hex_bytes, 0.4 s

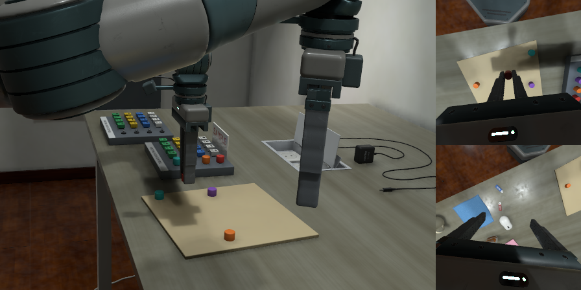R 133 252 670, 0 100 0, 21 0 98, 128. L -43 439 1132, 1 100 0, -30 0 95, 20. Base. Camera 534, 2 31 95, 100 -5 0

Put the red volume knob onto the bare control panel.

8048097FD80080080000075ED83788800800800FFD800800800
